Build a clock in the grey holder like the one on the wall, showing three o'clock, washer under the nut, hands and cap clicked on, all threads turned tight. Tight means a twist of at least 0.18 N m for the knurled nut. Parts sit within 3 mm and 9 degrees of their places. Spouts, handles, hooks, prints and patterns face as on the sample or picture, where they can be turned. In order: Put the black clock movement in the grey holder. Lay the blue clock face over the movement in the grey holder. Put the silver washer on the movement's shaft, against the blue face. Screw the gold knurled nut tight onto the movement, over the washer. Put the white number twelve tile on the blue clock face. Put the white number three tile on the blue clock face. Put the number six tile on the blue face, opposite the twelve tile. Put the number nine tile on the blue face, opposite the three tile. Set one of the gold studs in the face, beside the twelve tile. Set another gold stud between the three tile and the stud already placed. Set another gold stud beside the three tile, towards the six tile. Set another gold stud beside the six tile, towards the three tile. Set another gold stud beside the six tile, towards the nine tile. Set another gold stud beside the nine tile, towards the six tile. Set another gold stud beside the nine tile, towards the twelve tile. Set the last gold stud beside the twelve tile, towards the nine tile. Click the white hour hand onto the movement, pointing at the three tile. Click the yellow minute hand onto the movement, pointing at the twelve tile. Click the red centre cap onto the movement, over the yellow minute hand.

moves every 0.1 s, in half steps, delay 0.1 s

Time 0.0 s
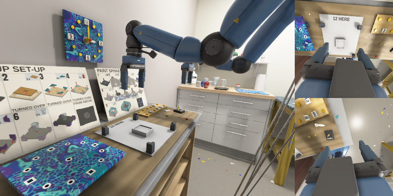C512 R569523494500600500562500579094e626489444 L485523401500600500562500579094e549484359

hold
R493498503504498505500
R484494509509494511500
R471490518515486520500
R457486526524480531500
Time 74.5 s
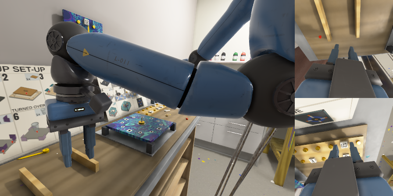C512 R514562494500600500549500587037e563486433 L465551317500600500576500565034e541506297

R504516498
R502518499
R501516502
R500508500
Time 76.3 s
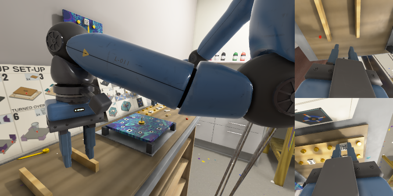C512 R515562494500600500548500587023e564486432 L465551317500600500576500565034e541506297

R488468464500488500500
R477474438500474500500
R468478416500460500500
R462480401500454500500
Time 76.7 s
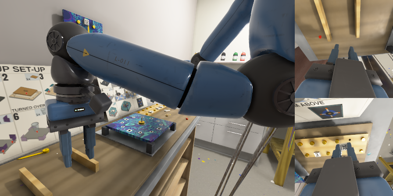C512 R511556484500600500535500594023e565492423 L465551317500600500576500565034e541506297

R462484395499452498500
R461486393499450498500
R459488394498450501500
R460490395498450501500
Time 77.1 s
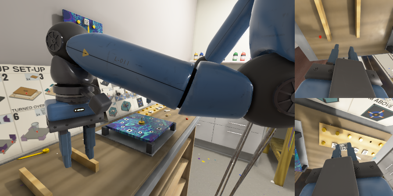C512 R502552460500600501498499600023e566496412 L465551317500600500576500565034e541506297

R459492394498450501500
R461494393500450500500
R459494394500450500500
R459496394498450501500
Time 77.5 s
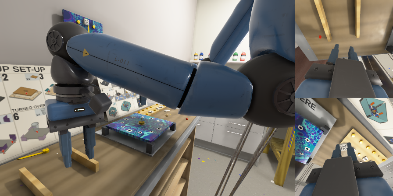C512 R493550437500600501460499592023e565498403 L465551317500600500576500565034e541506297

R459496394498450501500
R460500395500450500500
R461502399500452500500
R467506412498456501500
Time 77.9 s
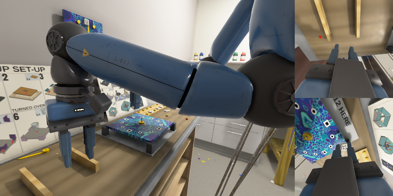C512 R483550413500600501428500570023e561497396 L465551317500600500576500565034e541506297

R474510431498464501500
R485516457498478501500
R491518478500490500500
R497514493500496500500
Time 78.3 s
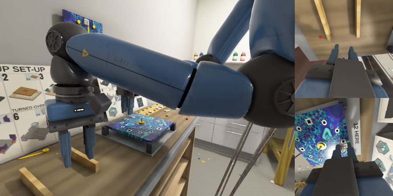C512 R478553400500600500414500552023e558496392 L465551317500600500576500565034e541506297

R500508500
hold
hold
hold
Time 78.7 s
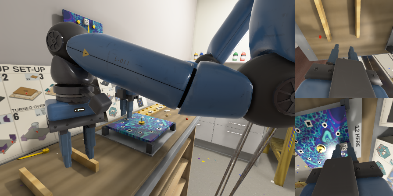C512 R478555400500600500414500551023e558496392 L465551317500600500576500565034e541506297

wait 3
R503502501500502500500
R503506501
R500508500
R500506500
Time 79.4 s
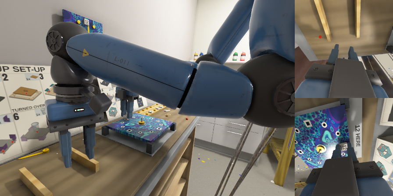C512 R478555400500600500414500552023e558496392 L465551317500600500576500565034e541506297

hold
L500500500
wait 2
R500504500
R498502501
R496502500
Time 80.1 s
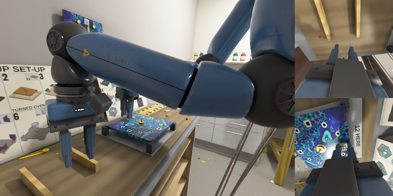C512 R478555400500600500414500552023e558496392 L465551317500600500576500565034e541506297

hold
R498504501
R502506499
hold
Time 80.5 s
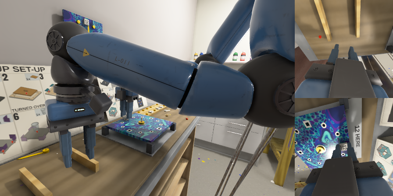C512 R478556400500600500414500552023e558496392 L465551317500600500576500565034e541506297

R503506501
hold
hold
R502516499
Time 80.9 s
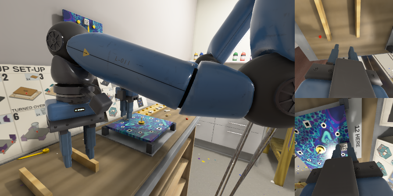C512 R478556400500600500414500552023e558496392 L465551317500600500576500565034e541506297

R502524499
R502520499
hold
hold
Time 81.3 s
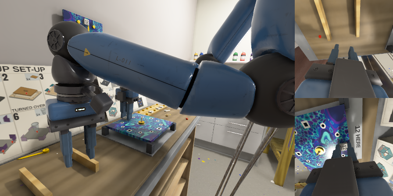C512 R478557400499600500414499552023e558496392 L465551317500600500576500565034e541506297

R502506499
R502500499499500498510
hold
R502498499
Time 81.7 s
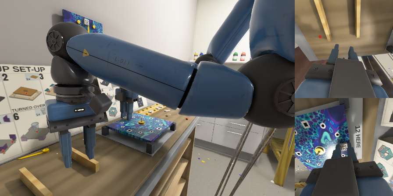C512 R478557400500600500414500552023e558496392 L465551317500600500576500565034e541506297

hold
hold
hold
R501498502
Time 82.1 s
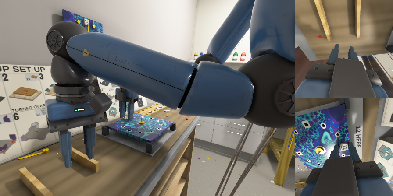C512 R478557400500600500414500552033e558496392 L465551317500600500576500565034e541506297

R502488506
R506476510500506500500
R516474530500522500500
R527482552500540500500
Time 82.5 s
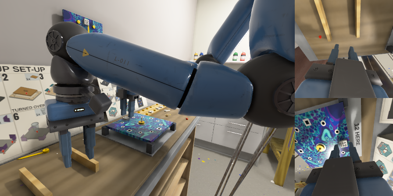C512 R480553403500600500418500558033e559497393 L465551317500600500576500565034e541506297

R538490573500558500500
R546496587500570500504
R549500595500576500500
R551504594500576500500
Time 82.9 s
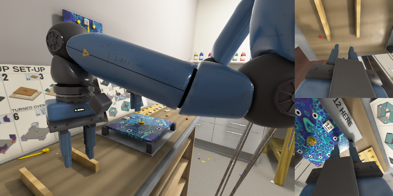C512 R490552421500600500457500590033e566499398 L465551317500600500576500565034e541506297

R549508595500576500500
R549512595502576499500
R548516591502576499500
R545518585500574500500
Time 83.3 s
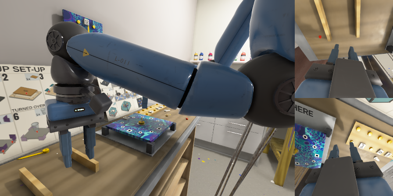C512 R501555442500600500514500599037e571500404 L465551317500600500576500565034e541506297

R538522573500564500500
R530524557502548499500
R517524532502528499500
R507522512500512500500
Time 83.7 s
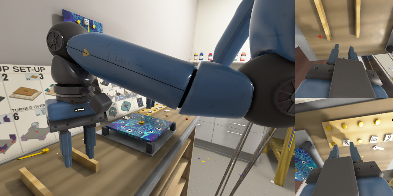C512 R507560454500600500550500587037e572500408 L465551317500600500576500565034e541506297

R503514503
R500504500502500499500
R500500500
hold
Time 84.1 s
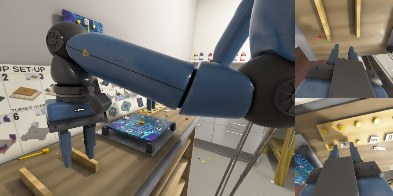C512 R508562455500600500551500586037e572500408 L465551317500600500576500565034e541506297

hold
R502508499
R502518499
R502520499
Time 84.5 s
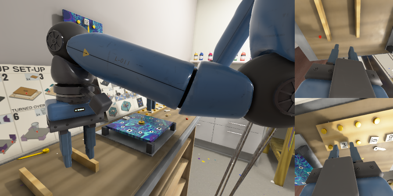C512 R508564455500600500551500586037e572500408 L465551317500600500576500565034e541506297

R500516500500498500500
R500510500
hold
hold
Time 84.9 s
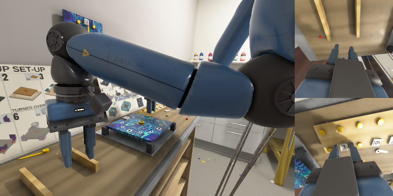C512 R508566455500600500550500587037e572500408 L465551317500600500576500565034e541506297

R500498500500500500463
hold
R500500500
hold
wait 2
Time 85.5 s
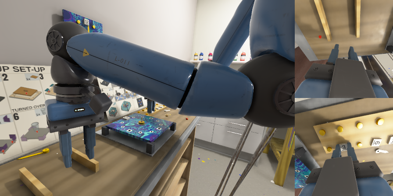C512 R508566455500600500550500587023e572499408 L465551317500600500576500565034e541506297

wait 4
R502502499
hold
hold
R502494499
R502486499
R502476499
R501468497
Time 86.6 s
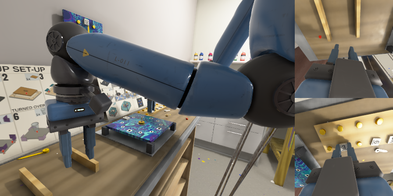C512 R508564455500600500550500587023e573500408 L465551317500600500576500565034e541506297

R500462485
R499462466
R499464440
R498468415
